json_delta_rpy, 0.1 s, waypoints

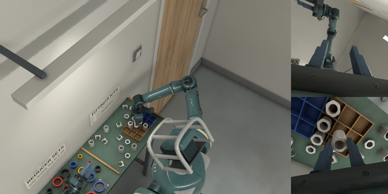R 437 -280 110, 0 0 -100, -70 71 0, 30. L 443 150 199, -1 -94 34, 19 33 92, 45. Base. Camera -111 683 1764, 29 -55 -78, -83 -55 8

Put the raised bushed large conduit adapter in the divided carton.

{"right": {"position": {"x": 0.6, "y": 0.2, "z": -10.7}, "rotation": {"roll": 0.6, "pitch": 0.2, "yaw": -0.4}, "grip": 0.17}, "left": {"position": {"x": 0.1, "y": 0.2, "z": 0.1}}, "base": {"forward": -0.1, "left": 0.0, "turn_left": 0.0}}
